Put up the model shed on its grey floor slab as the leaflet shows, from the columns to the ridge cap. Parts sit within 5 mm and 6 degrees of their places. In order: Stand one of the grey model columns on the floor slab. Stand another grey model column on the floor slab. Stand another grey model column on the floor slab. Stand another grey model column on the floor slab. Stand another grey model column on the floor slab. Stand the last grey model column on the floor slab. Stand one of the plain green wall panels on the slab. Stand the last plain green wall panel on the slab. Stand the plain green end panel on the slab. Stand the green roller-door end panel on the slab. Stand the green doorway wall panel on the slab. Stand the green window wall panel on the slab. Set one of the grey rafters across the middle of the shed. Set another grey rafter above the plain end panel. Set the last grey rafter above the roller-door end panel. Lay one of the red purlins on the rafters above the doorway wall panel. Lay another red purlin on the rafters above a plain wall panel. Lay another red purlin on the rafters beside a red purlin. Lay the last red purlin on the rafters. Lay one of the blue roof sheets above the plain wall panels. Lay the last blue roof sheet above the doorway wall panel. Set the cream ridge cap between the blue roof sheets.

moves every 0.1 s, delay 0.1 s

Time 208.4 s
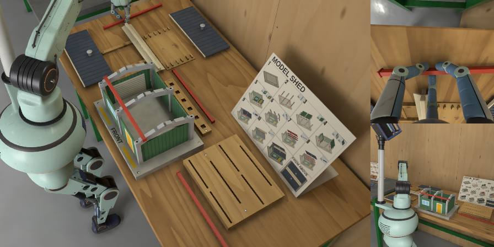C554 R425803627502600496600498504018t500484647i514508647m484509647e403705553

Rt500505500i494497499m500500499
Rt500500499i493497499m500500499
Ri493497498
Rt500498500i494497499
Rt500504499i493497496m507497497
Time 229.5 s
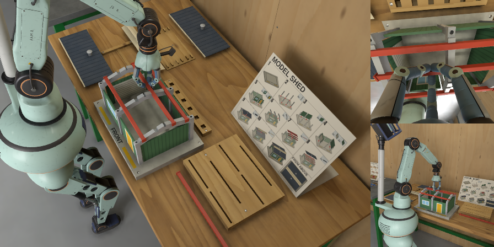C554 R465761483494599491493490401011t500488644i508500645m483509647e400647478

Rt500494502i512511501
Rt500496502i507508501m501501500
R500498500t500493501i506505501m498502500
R500489500t500494501i504503501
R500481499t500493500i505503500m496503500
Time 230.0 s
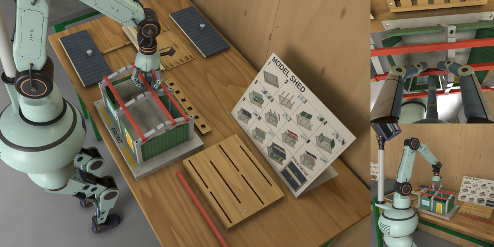C554 R465761483494599491493490401028t500479646i519511646m480511647e400647478

R503480494t500491500i508505500m493505500
R506483487m494504500
R511490475
R517495463
R520500455501500500500
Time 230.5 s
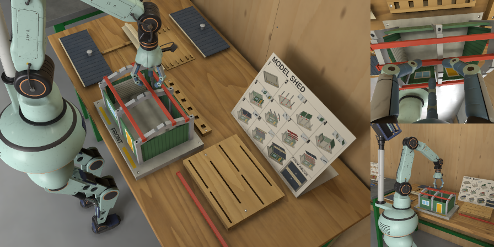C554 R468752477494599491493491401049t500468646i528516646m472516647e397646477

R521502451501499500500
R522502450500499499500
R522502450500499499500
R522503449500499499500
R522503450500499499500
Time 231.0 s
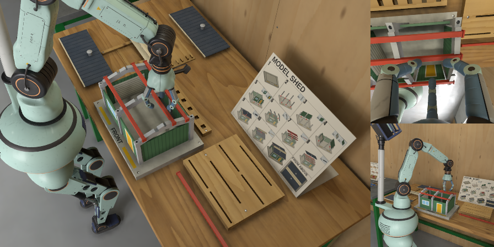C554 R479753452494600493494493400050t500467646i529516647m471517647e408650471

R522503450501499498500
R522503449
R522503450500499499500
R522503450500498499500
R522503450
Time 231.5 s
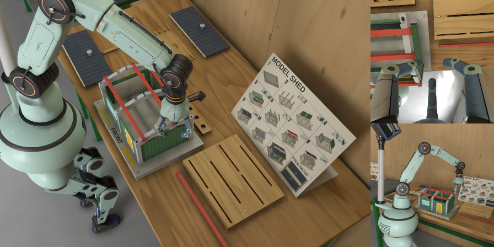C554 R492754425496600496496495400050t500467646i529516647m471517647e422657460

R522503450500499499500
R522503450501499498500
R522504451
R520507454500499499500
R519512457500499499500
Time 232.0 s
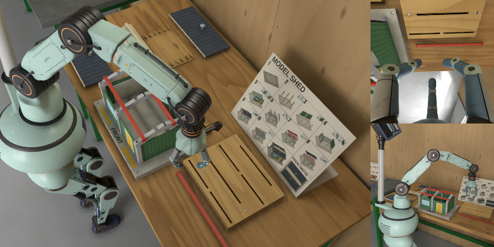C554 R504755398498600498497498400050t500467646i529516647m471517647e434670443

R516520465500499498500
R511528474
R507537484501499499500
R504544492501499499500
R501548497
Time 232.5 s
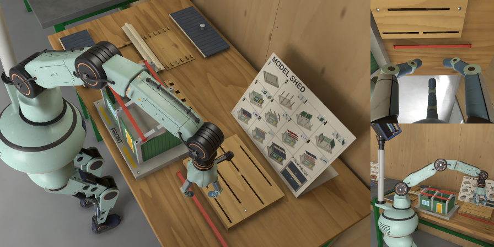C554 R512768381499600499499499400050t500467646i529516647m471517647e443687430

R500548500500499499500
R500542501
R500533500500500499500
R500524500
R500514500
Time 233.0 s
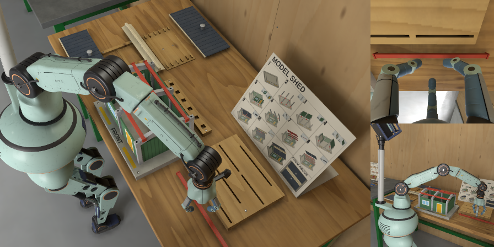C554 R512791380500600500500500400050t500467646i529516646m471517647e447696427

R500506501
hold
hold
hold
hold
R500507500
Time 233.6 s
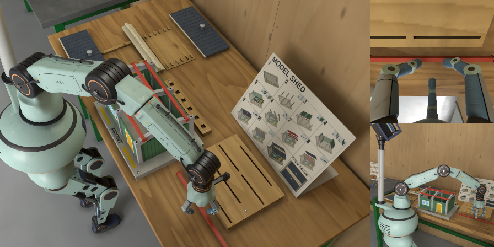C554 R512795381500600500500500400050t500467646i529516646m471517647e448697427

R500513500
R500514501
R500511501
R500508500
R499504499
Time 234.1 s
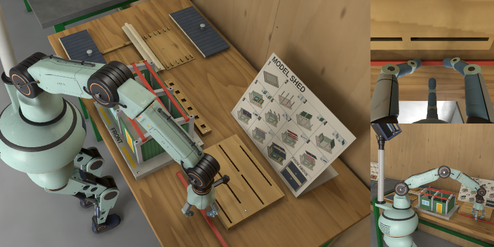C554 R512800381500600500500500400050t500467646i529516646m471517647e449700426

R497502499
R495502498
R493502496i500501501
R490502495
R489502494
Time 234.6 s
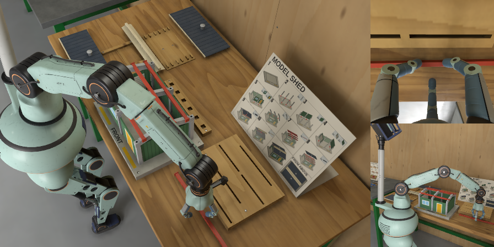C554 R511801380501600500500500400050t500467646i529515646m471517647e448699426

R489502493i499502501
R491502494
R493502497
R496497499i500503501
R498492501t500504500i495499501m504497500
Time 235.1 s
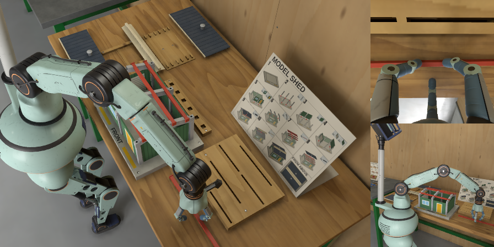C554 R506801377501600500500500400050t500467646i529516646m471517647e446697425

R499487511500501502500i495497500
R499486524499502503500t500504500i495496499m504497500
R500491530498502503500i499498499m501499500
R500498528498502503500t500505499i492495497m508496498
R500501517t500502500i498499500m502499500
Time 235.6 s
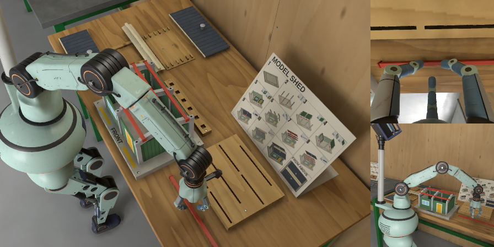C554 R505795385498600498498498400040t500472646i524514646m475514647e445690431

Rt500507498i491495497m510495496
Rt500499501i502501501m499501501
Rt500499501
R500500500
Ri502501501
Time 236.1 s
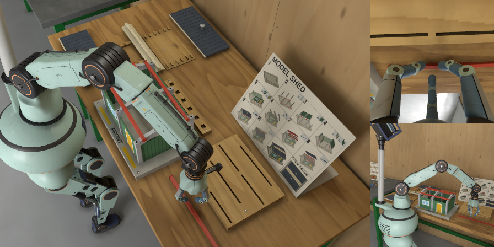C554 R505796390496600497497497400032t500475646i520512646m480512646e446689433

hold
hold
R498505500
R495510499m499500500
R495514499
R498515499
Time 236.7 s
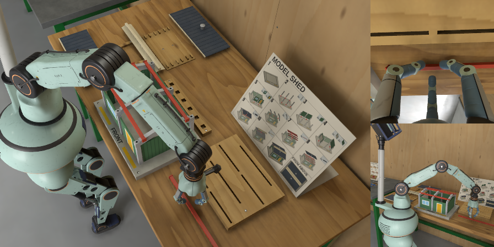C554 R504798389496600497497497400035t500475646i522513647m478513647e446689433

R500513500
R500509500500499500500
hold
R500501500500500500500
Rt500505500i496497500m505498500
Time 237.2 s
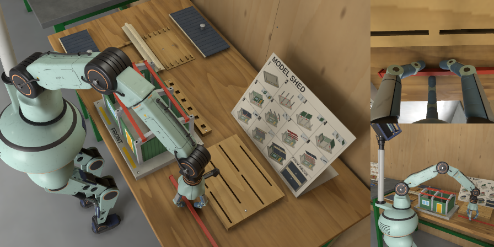C554 R503803389496600498498497400035t500475646i522513647m478513647e447692432

hold
Rt500505500i496497500m505498500
Rt500505500i495498500m505497500
Rt500505500i495498500m505497500
Rt500505500i495498500m505497500
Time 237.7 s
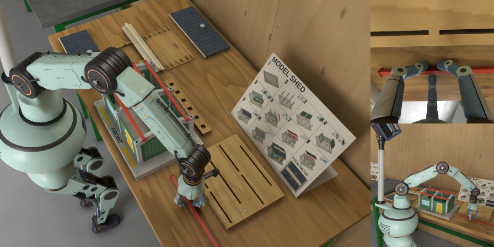C554 R503803389496600498498497400021t500482647i517509647m484510647e447692432

Rt500505500i495497500m501499500
Rt500500499i495497500
Rt500499500i494497499
Ri494497499m501499499
Ri493497499
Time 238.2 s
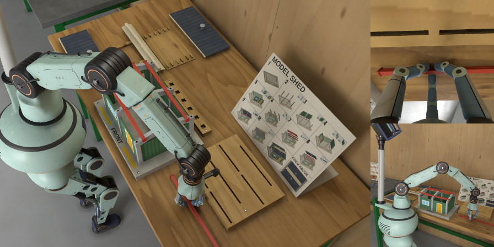C554 R503803389496600497498497400016t500484647i512506648m484509648e447692432

Ri493497499
Ri493497499
Rt500509496i487494492m514493493
Rt500518491i478489483m524487486
Rt500522487i472486475m531484478
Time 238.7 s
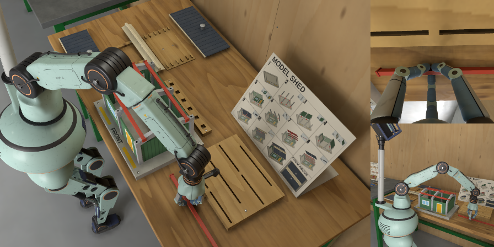C554 R503803389496600498498497400009t500488645i507501646m484507647e447692432

R500499500t500518489i474489479m531484478
R500492500m531484478
R500484500t500517489
R500473500i474490480
R500464500
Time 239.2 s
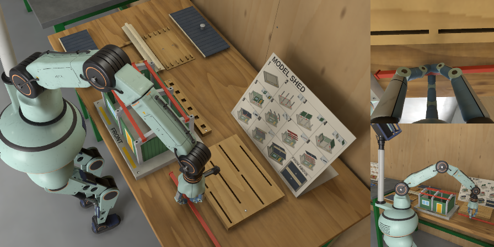C554 R503799389496600498498497400006t500491644i506500645m485507647e446690432

R500454500i474490481
R500448500500500501500
R500448500
R500447501
R497453506499501501500
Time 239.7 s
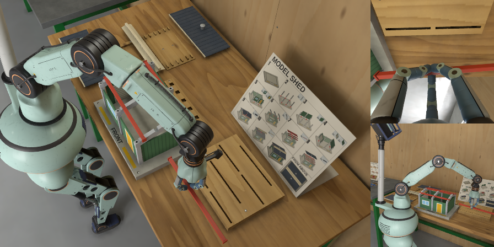C554 R504773389496600497498497400005t500491644i506500645m485508647e440680436

R493459512t500517489i474491481m530482478
R488470521500500501500
R483477530
R479486538500500501500
R475492543
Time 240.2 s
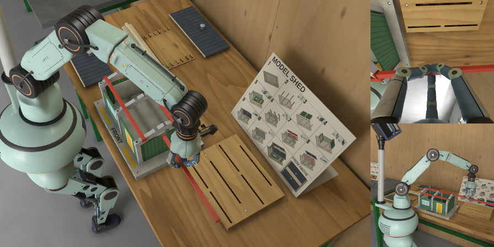C554 R497755400495600496497496400005t500491644i506500645m484507647e432667445

R473496546
R473497547500500501500t500518489i474492482
R473497548500501502500
R473498547
R473498547
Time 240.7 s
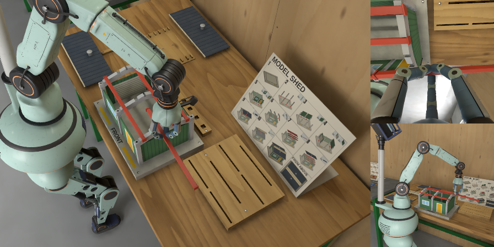C554 R482753425493600495497495400005t500491644i506500645m484507647e417654460

R473498547
R473497547500500501500
R473497547
R473498547i475493482
R473498548501500501500
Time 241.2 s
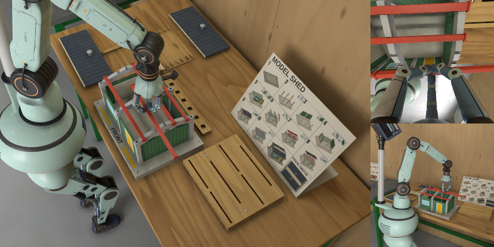C554 R467752450493600495497494400005t500491644i506501645m484507647e401647472

R474498546501501502500
R476500543
R480503537
R485506528
R491508516
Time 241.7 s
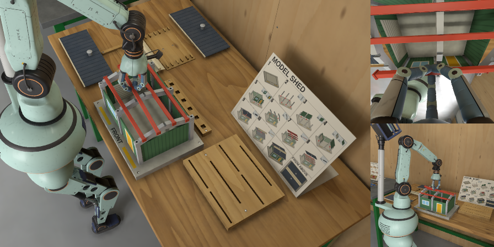C554 R454752472492599495496494400005t500491644i506501645m484507647e387644476

R497509506i475494483m530482477
hold
R500502500t500516490i474487478m531484479
hold
hold
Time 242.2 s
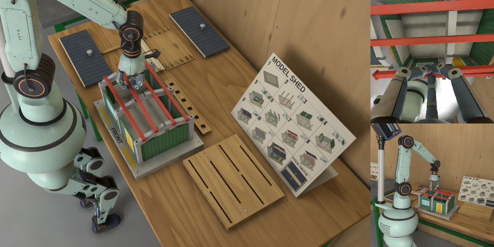C554 R452755475491599495496495400005t500491644i506500645m485508647e386644476

hold
R499502496498498499500
R497504493496496498500
R498505495497497498500
R499505498
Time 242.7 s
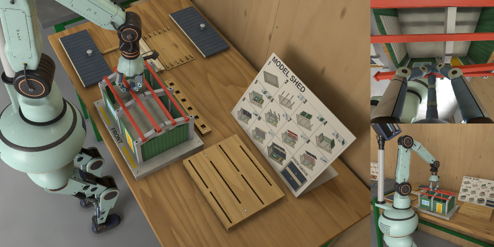C554 R451757473493599492499492400005t500491644i506500645m485508647e386644476

R500506500
R500506500
R500504500i473489479m529483479
R500503500
hold
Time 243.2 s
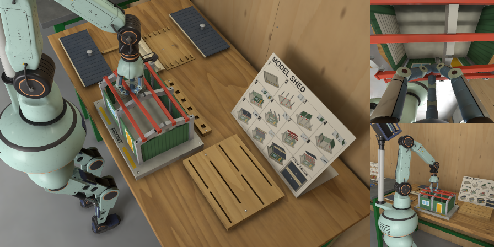C554 R451759473493599491500491400005t500491644i506500645m485508647e387644476

hold
hold
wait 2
R502499501496503506500
R503497502493505512500m529482479
R504498506492504516500i473490479
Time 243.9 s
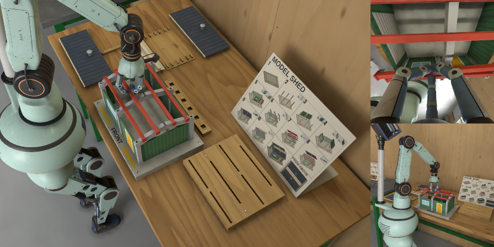C554 R451759473488598488498488401005t500491644i506500645m485507647e389645476

R502500509492502515500
R501503507494501509500
R501505503498500503500
R501504501
R502503501502500498500m530483478
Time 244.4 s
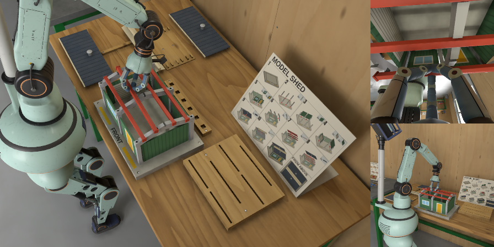C554 R452759476471593479498478403005t500491644i505500645m484507647e402648479

R501504501505500493500
R499504500507500488500
R497503498508500485500m530482478
R496503497508500486500
R498503498505500491500
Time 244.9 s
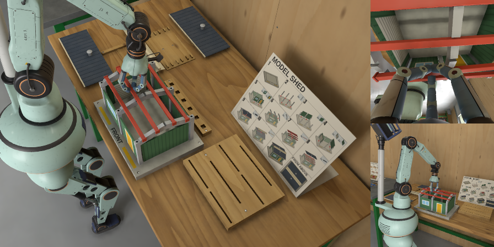C554 R452759476487599489495489401005t500492643i505500645m484507647e394646477

hold
R500504500
hold
hold
R500497500
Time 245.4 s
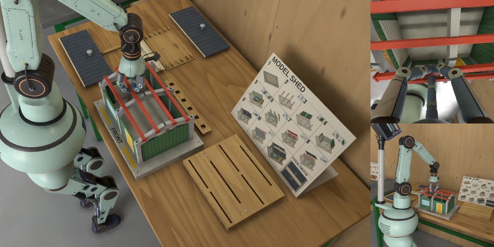C554 R452759475492599492495492400005t500491643i505500645m484507647e389644476

R500491500
R500489500
R500491500
R500495500
hold
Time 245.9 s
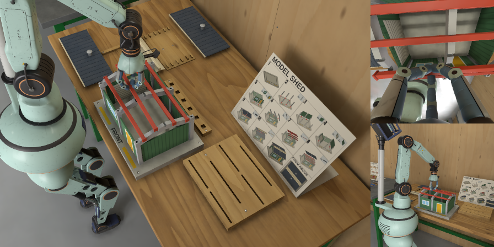C554 R452756476492599492495492400005t500491644i505500645m484507647e386644476

Ri473491480
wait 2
R499502495499499500500
R499504491499498500500
R499505494499498500500
R499506498
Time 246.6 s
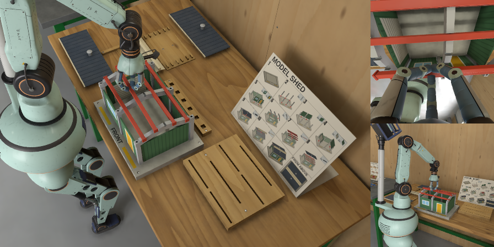C554 R452756474492599491496491400005t500491644i505500645m484507647e386644476

R500506500
R500506500
R500505500
R500503500
hold
